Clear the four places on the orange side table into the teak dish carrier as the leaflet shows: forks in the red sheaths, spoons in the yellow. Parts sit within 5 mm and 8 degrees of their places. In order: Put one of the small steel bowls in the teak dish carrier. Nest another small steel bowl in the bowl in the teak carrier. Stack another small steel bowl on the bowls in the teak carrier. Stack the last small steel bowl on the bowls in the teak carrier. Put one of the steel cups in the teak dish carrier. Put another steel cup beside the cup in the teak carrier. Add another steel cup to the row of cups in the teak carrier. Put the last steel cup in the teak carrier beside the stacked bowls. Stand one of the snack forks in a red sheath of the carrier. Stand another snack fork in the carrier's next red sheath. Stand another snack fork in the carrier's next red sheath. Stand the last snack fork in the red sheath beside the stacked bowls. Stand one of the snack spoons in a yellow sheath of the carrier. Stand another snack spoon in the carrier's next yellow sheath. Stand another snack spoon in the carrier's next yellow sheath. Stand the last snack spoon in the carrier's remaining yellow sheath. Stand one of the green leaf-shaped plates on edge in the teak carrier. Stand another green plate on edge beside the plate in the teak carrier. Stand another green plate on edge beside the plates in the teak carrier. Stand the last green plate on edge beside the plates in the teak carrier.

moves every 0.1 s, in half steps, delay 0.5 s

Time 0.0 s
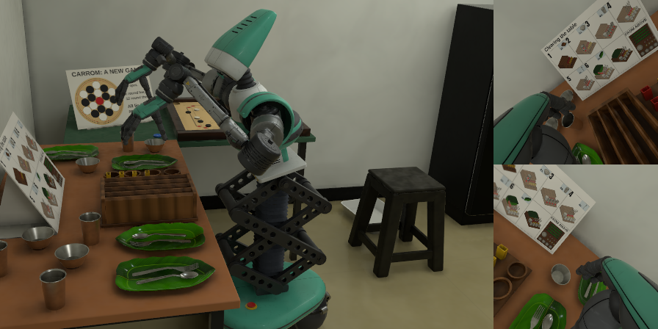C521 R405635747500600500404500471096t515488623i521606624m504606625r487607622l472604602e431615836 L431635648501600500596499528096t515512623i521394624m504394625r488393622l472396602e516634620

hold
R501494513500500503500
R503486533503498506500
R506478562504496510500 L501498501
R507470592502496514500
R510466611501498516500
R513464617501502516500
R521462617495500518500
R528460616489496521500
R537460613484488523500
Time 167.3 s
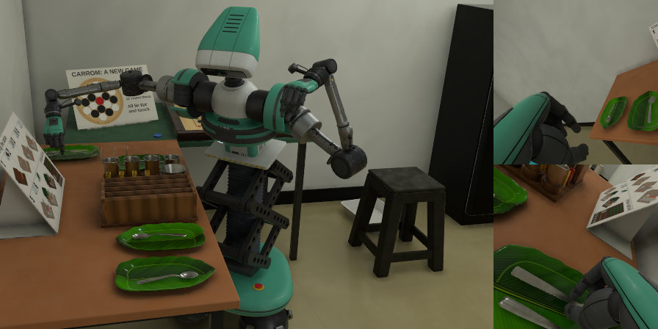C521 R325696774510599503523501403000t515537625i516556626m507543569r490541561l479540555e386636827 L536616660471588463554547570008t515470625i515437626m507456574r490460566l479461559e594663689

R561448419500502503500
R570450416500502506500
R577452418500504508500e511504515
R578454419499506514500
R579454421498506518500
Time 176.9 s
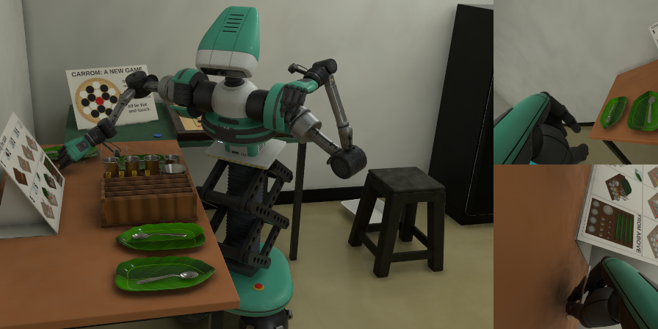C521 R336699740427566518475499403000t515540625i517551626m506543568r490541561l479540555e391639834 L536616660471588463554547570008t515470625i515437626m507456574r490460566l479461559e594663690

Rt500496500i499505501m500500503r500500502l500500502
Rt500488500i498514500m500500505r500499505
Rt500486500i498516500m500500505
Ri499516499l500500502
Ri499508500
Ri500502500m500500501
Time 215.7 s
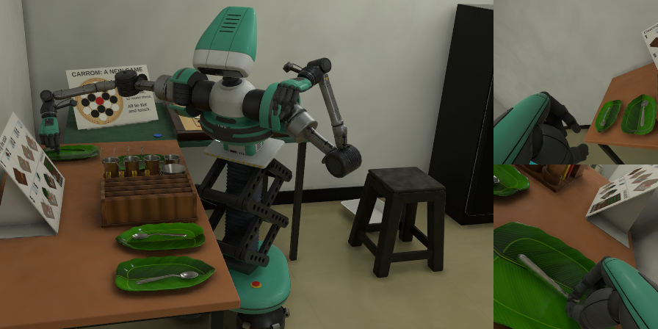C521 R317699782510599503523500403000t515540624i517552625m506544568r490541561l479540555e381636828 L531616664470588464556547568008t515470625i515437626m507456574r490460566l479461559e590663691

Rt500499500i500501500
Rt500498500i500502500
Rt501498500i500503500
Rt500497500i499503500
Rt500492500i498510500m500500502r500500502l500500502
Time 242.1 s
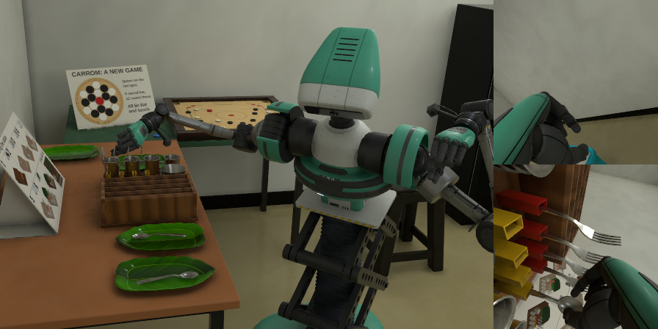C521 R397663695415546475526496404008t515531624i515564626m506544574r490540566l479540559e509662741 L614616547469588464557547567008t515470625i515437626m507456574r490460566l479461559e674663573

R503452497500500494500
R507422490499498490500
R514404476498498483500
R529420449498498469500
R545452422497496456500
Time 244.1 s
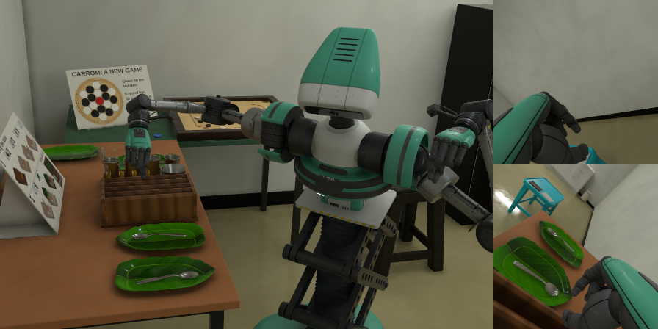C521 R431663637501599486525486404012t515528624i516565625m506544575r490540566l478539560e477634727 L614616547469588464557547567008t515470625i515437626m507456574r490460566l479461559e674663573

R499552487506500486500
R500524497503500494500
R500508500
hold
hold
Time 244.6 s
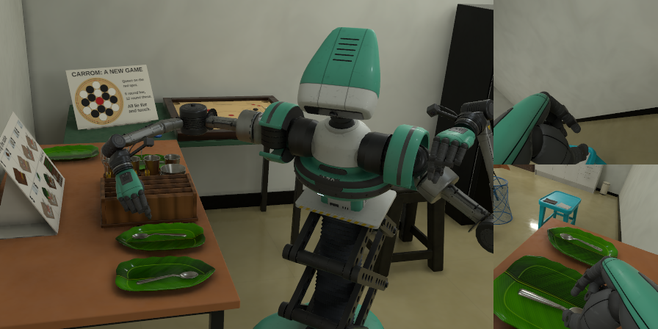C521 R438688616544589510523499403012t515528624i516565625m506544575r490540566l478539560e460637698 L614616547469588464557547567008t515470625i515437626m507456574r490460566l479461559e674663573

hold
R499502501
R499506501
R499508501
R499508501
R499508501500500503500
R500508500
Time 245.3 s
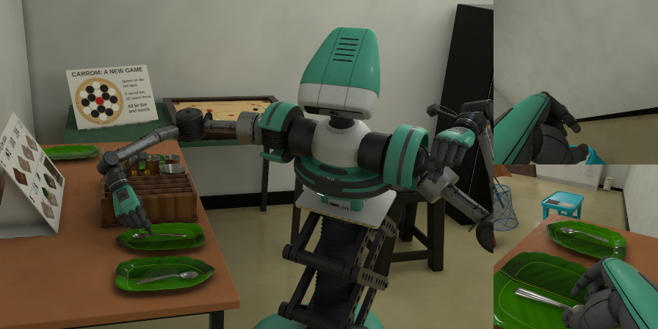C521 R438693615548587512523501403012t515528624i516565625m506544575r490540566l478539560e460638695 L614616547469588464557547567008t515470625i515437626m507456574r490460566l479461559e674663573

R500510500
R500512500
R500510500
R500510500
R500510500
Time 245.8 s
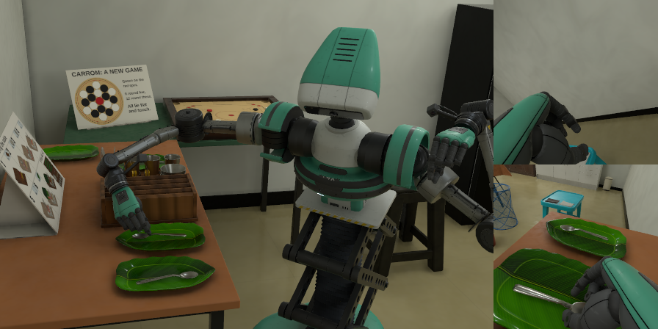C521 R438695615547588511523501403012t515528624i516565625m506544575r490540566l478539560e460638695 L614616547469588464557547567008t515470625i515437626m507456574r490460566l479461559e674663573

R500510500
R500510500
R500512500
R501498501t499500500
R501498501
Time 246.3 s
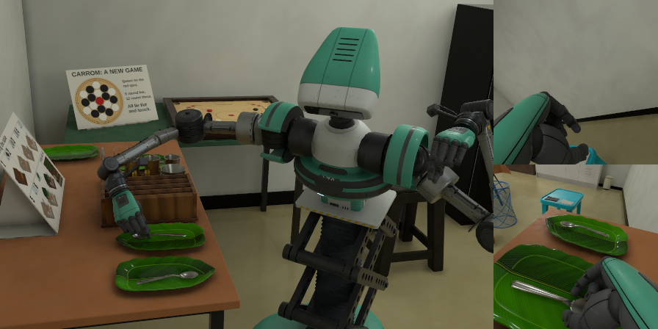C521 R437698615546588512523501403012t515528624i516565625m506544575r490540566l478539560e460639695 L614616547469588464557547567008t515470625i515437626m507456574r490460566l479461559e674663573

hold
hold
Rt499501500
hold
Rt500504500i500495500
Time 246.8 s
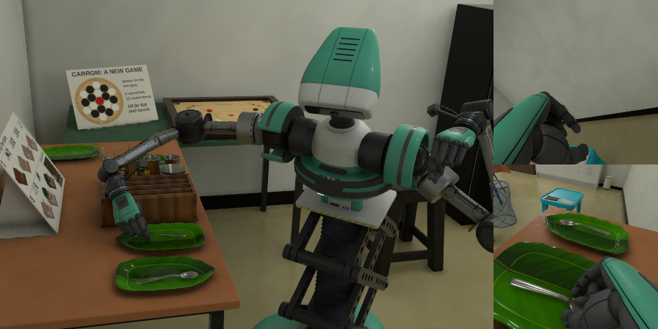C521 R437699615546588512523501403012t516528624i516565625m506544575r490540566l478539560e460639694 L614616547469588464557547567008t515470625i515437626m507456574r490460566l479461559e674663573

Rt500504500
Rt500504500i500495500
Rt499504500i500495500
Rt499504500i500494500
Rt500504500i501494500
Rt500505500i501494500
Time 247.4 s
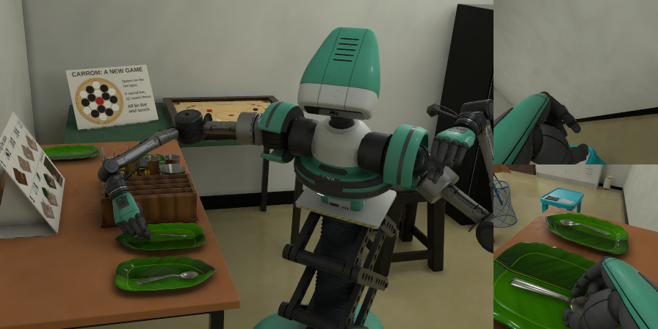C521 R437699615546588511523501403009t515530624i516563626m506544575r490540566l478539560e460639694 L614616547469588464557547567008t515470625i515437626m507456574r490460566l479461559e674663573

Rt500503500
Rt500504499i501494498m500499499r500501499l501500499
Rt500504498m500500497r500501498l501501498
Rt500507498i501492498r500500497l501500497
Ri501493498m500500497r500500497
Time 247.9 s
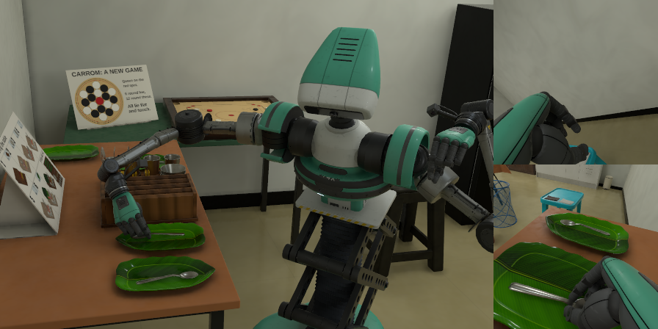C521 R437699615546588511523501403001t515534625i516556626m506544575r490540566l478539560e460639694 L614616547469588464557547567008t515470625i515437626m507456574r490460566l479461559e674663573

Rm500500497l500500498
hold
Rm500500498r500501498l500501499
R500496500
R500484500
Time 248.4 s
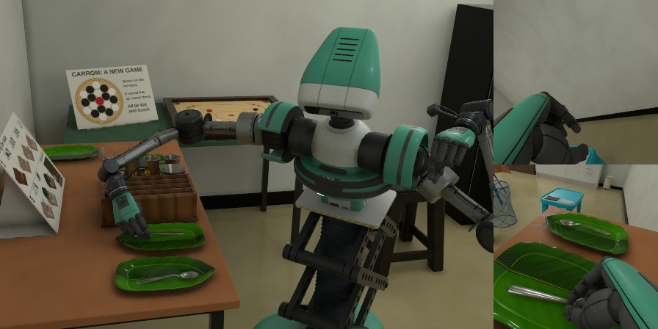C521 R437699615546588511523501403000t516535625i516554626m506544572r490540563l479539557e460639694 L614616547469588464557547567008t515470625i515437626m507456574r490460566l479461559e674663573

R500480500
R501488501
hold
R500498500
hold
R500502500
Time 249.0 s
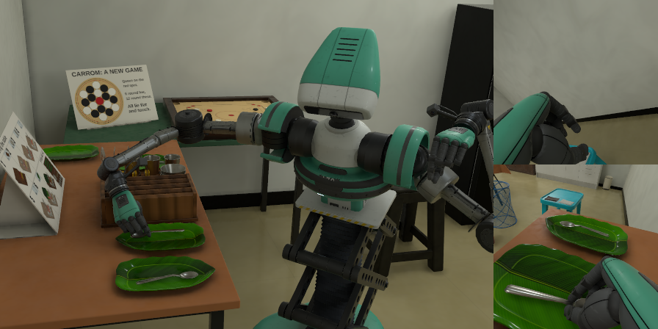C521 R437697615546588511522501403000t515535625i517554626m506544569r490541561l479540555e460639695 L614616547469588464557547567008t515470625i515437626m507456574r490460566l479461559e674663573

R500512500
R500516500
hold
R500502500
hold
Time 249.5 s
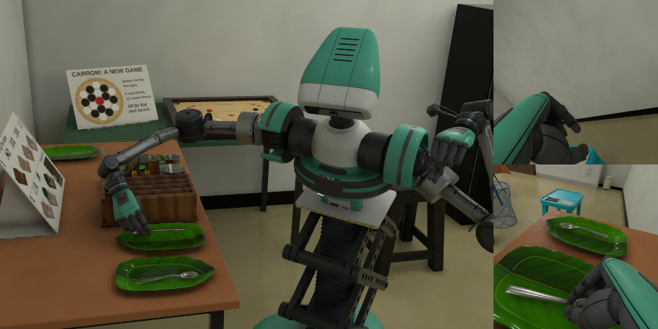C521 R437697615546588511523501403000t515535625i517554626m506544569r490541561l479540555e460639695 L614616547469588464557547567008t515470625i515437626m507456574r490460566l479461559e674663573

hold
Rt501504499i500497499
Rt500501500i500499500
Rt500499500i500501500
Rt500498500i500501500
Rt500497500i500502500
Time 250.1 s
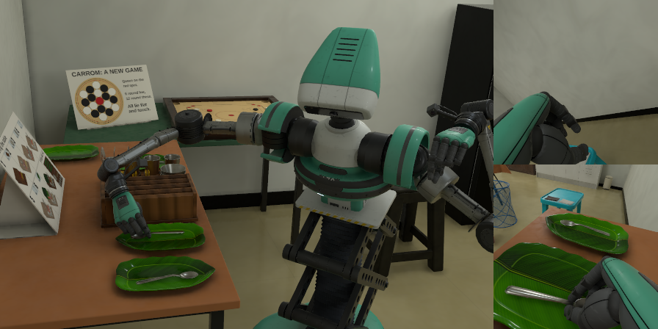C521 R437699615546588511523501403000t515535625i517554626m506544569r490541561l479540555e460639694 L614616547469588464557547567008t515470625i515437626m507456574r490460566l479461559e674663573

Rt500498500i499505500
Rt500494499i498514499m500500502r500500502l500500501
Rt500493499i498517498m500500504r500499503l500500502
Rt500496499i499512499m500500502r500499504
Rt501500500i500504500m500500502r500500502l500500502
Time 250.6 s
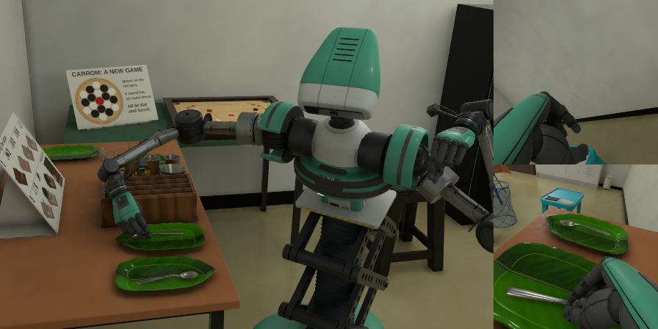C521 R437699615546588511523501403001t515532625i516553626m506544569r490541561l479540555e460639694 L614616547469588464557547567008t515470625i515437626m507456574r490460566l479461559e674663573

Rt500503500i500498500m500500502r500500502
Ri500497500
R500494500m500500502l501500501
R500484500r500500501
R500478500
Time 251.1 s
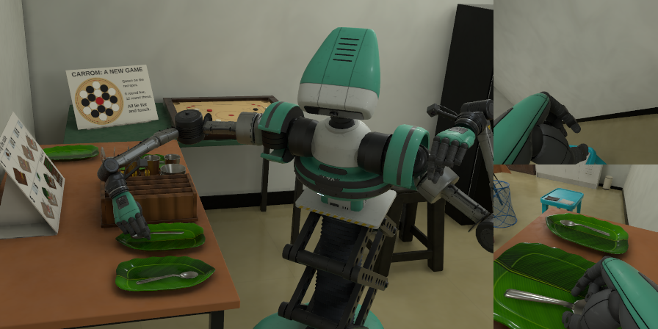C521 R437699615546588511523501403015t515525624i515567625m506544572r490540563l478540557e460639694 L614616547469588464557547567008t515470625i515437626m507456574r490460566l479461559e674663573

R500476500l500499501
R500480500
hold
hold
hold
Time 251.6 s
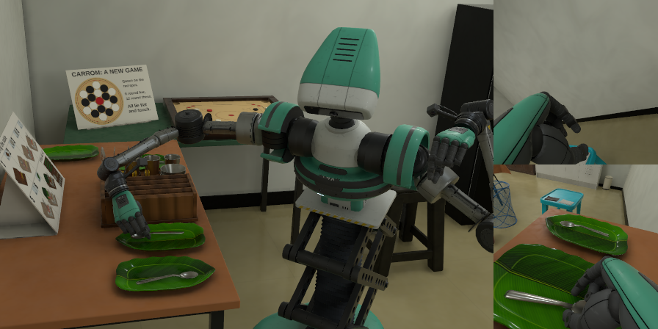C521 R437697615546588511522501403012t515528624i515566626m506543574r490540566l479540559e460639695 L614616547469588464557547567008t515470625i515437626m507456574r490460566l479461559e674663573

R499498501500488500500
R497498503500480497500
R499498501500486497500
hold
hold
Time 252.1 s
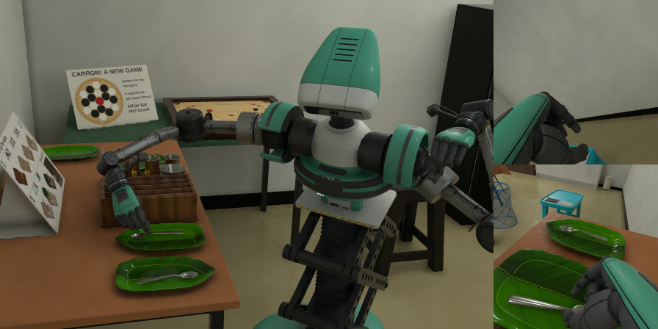C521 R437694615546588511523501403012t515528624i515566626m506543574r490540566l479539560e460638695 L614616547469588464557547567008t515470625i515437626m507456574r490460566l479461559e674663573

hold
R499502501500498500500
R497508500500496500500
R499510501500496500500
R499510501499494501500
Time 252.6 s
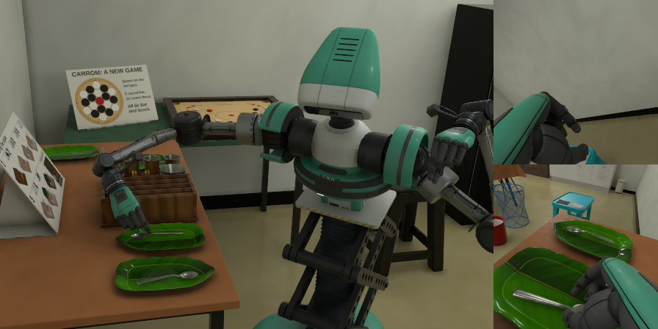C521 R437694616546587516532501405012t515528624i515566626m506543574r490540566l479539560e459639691 L614616547469588464557547567008t515470625i515437626m507456574r490460566l479461559e674663573

R499510501
R500512500500498500500
R500512500
R500510500
R500510500
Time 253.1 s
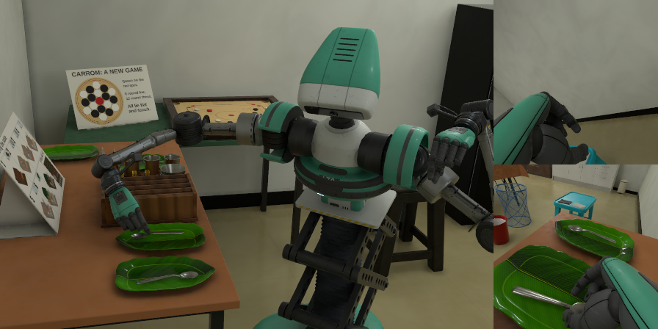C521 R436695616546587517534501406012t515528624i515566626m506543574r490540566l479539560e459640690 L614616547469588464557547567008t515470625i515437626m507456574r490460566l479461559e674663573

R500510500
R500510500
R501512501
R501498501
hold
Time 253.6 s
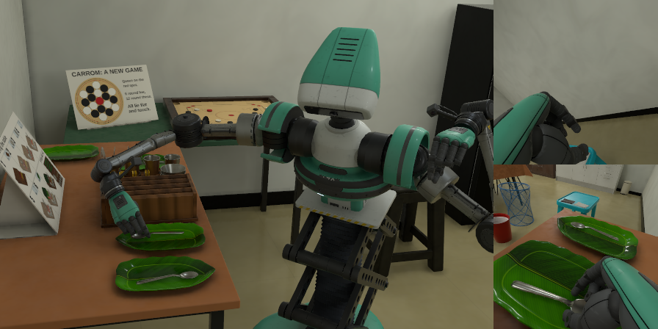C521 R436698616545587518536500407012t515528624i515566626m506543574r490540566l479539560e459641689 L614616547469588464557547567008t515470625i515437626m507456574r490460566l479461559e674663573

hold
R500500500
hold
hold
Rt500504500i500495500
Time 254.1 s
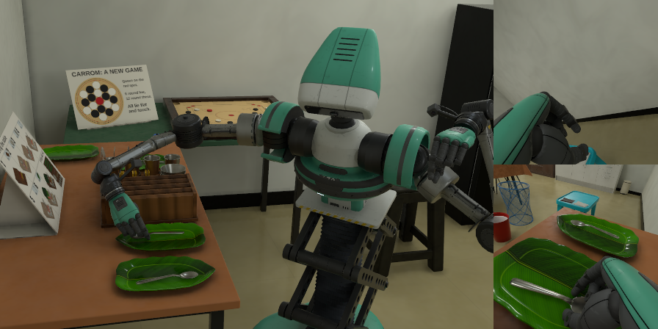C521 R436699616545588518536500407011t515529624i515566626m506543574r490540566l479539560e459641688 L614616547469588464557547567008t515470625i515437626m507456574r490460566l479461559e674663573

Ri500494500
Rt500504500i500494500
Rt500504500i501494500
Rt500504500i501494500
Rt500504500i501494500
Rt499500500i500497500
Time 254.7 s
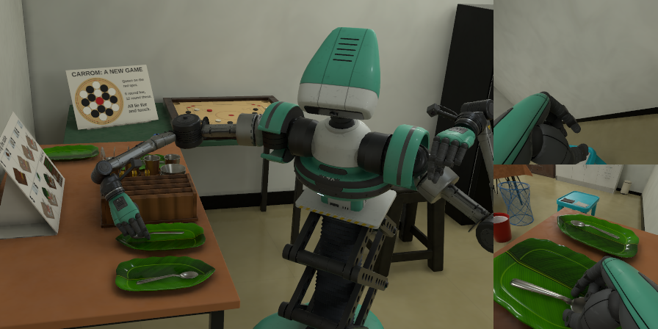C521 R436699616545588518536500407009t515530624i515563626m506543574r490540566l479539560e459641688 L614616547469588464557547567008t515470625i515437626m507456574r490460566l479461559e674663573

Rt500504499i501494498m500500499r500500499l500500499
Rm500500497r500500497l501500497
Rt500506498i501494498
Rt500506499i500496499m500500497r500500497l501500497
Rm500500497r500501498l500501498
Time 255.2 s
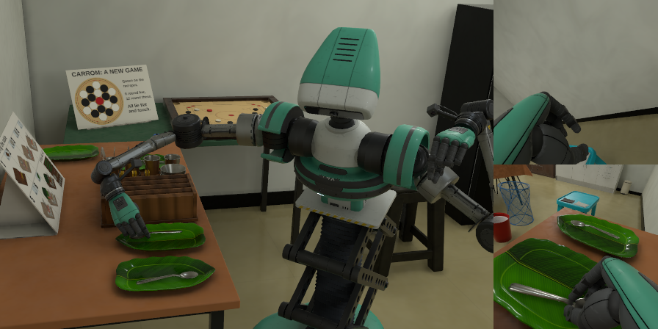C521 R436699616545588518536500407000t515534625i516556626m506544574r490540566l479539560e459641688 L614616547469588464557547567008t515470625i515437626m507456574r490460566l479461559e674663573

Rr500501498
R501496501
R501484501
R500478500
R500486500
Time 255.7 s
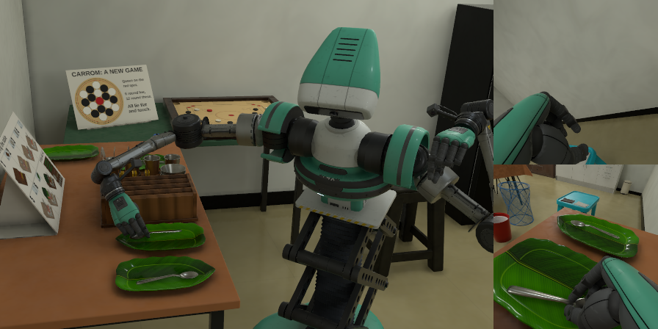C521 R436699616545588518536500407000t515535624i516554626m506544571r490540563l479539556e459641688 L614616547469588464557547567008t515470625i515437626m507456574r490460566l479461559e674663573

hold
hold
R498476504498502504500
R495448510494504508500
R488416522490506515500
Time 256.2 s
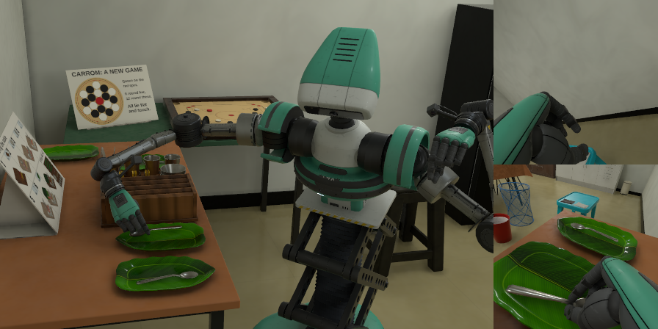C521 R436696616545588518536500407000t515535625i516555626m506544569r490541561l479540555e459640689 L614616547469588464557547567008t515470625i515437626m507456574r490460566l479461559e674663573

R482394533485510522500
R476384544482514525500
R471384554481514526500
R468390563481514529500
R468396568482516530500
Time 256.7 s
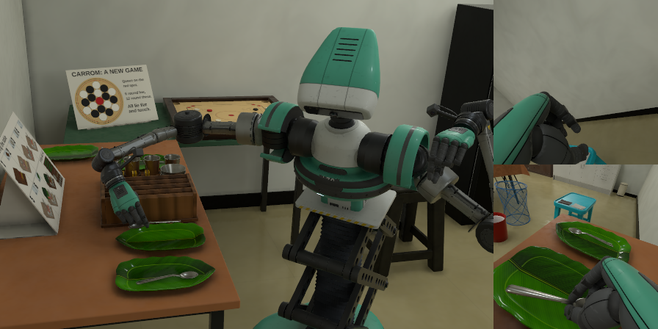C521 R435689617541590514534499406000t515535625i516555626m506544569r490541561l479540555e459639693 L614616547469588464557547567008t515470625i515437626m507456574r490460566l479461559e674663573

R467400577480516532500e537498561
R466404581482516533500e539504554
R466412586483516535500e535506547
R466418589485514536500
R465424595487514539500t502505498i501494498m500500499
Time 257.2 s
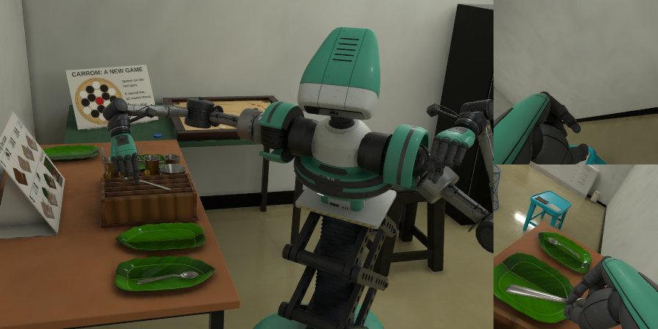C521 R426659630517598493523489403000t515535625i516555626m506544569r490541561l479540555e466632712 L614616547469588464557547567008t515470625i515437626m507456574r490460566l479461559e674663573

R464434599490514539500
R465442603493512542500
R465456609496508545500
R468478615500504550500
R470504615502502552500
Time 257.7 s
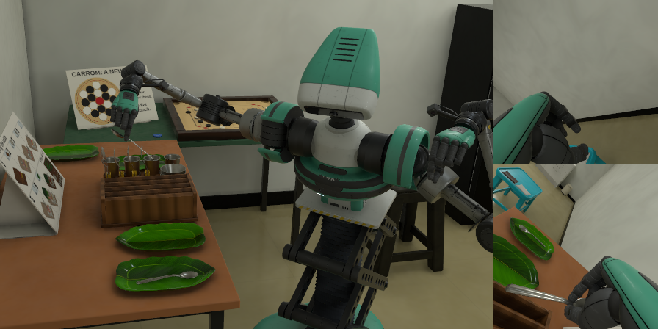C521 R414632655478595476514479403000t515535625i516555626m506544569r490541561l479540555e479633728 L614616547469588464557547567008t515470625i515437626m507456574r490460566l479461559e674663573

R480550595504498551500
R489592570505494544500
R494614541506494530500
R498614518504496519500
R501590504
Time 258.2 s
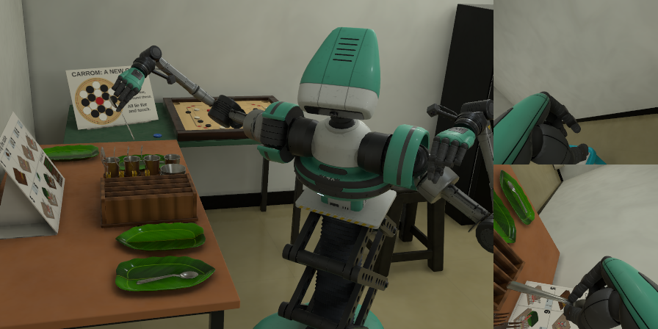C521 R404622682442578475516480403000t516535624i516554626m506544568r490541561l479540555e487636735 L614616547469588464557547567008t515470625i515437626m507456574r490460566l479461559e674663573

R501560501500498503500
R501530501t500505499i501496499
hold
R501500499501500499500
hold
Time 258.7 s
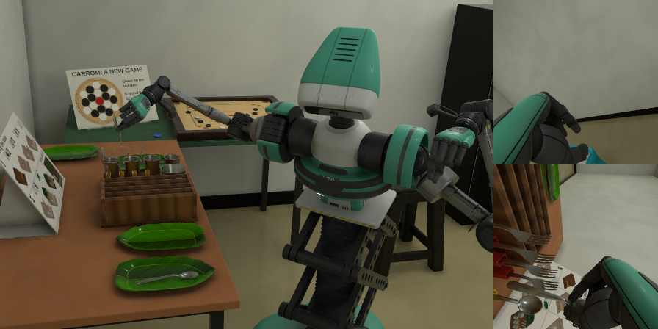C521 R401647695422557474525489404000t516535624i516554626m506544568r490541561l479540555e503653742 L614616547469588464557547567008t515470625i515437626m507456574r490460566l479461559e674663573

hold
R500502503500498503500
R500508503500498506500
R501512501500498508500
R501512499500498508500
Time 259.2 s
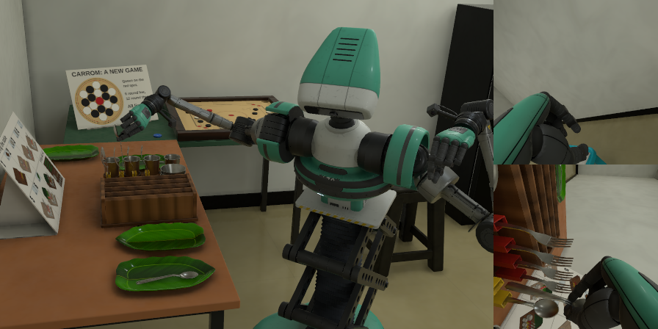C521 R401653695422557473525490404000t516535624i517555626m506544568r490541561l479540555e506657742 L614616547469588464557547567008t515470625i515437626m507456574r490460566l479461559e674663573

R500510500500498508500
R501510501501498507500
R501510501
R500508500
R500508500
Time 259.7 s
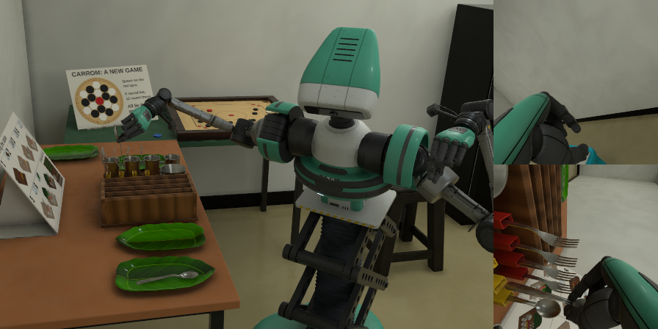C521 R401654696420553472527491404000t516535624i517555626m506544568r490541561l479540555e507658742 L614616547469588464557547567008t515470625i515437626m507456574r490460566l479461559e674663573

R500508500
hold
hold
hold
R501516501497500503500
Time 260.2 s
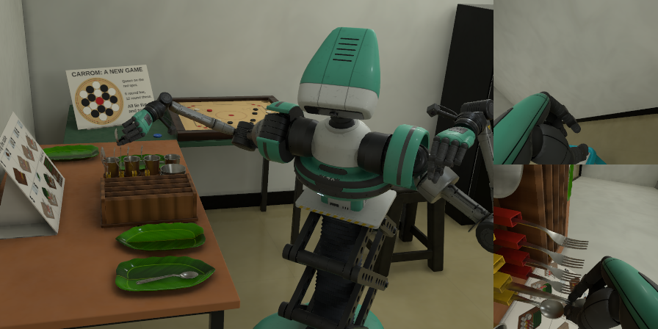C521 R401657696418550471529492405000t516535624i517555626m506544568r490541561l479540555e508661741 L614616547469588464557547567008t515470625i515437626m507456574r490460566l479461559e674663573

R504534502
R504542502497500503500
R503542500
R503542500499500501500
R503536500
R503526503
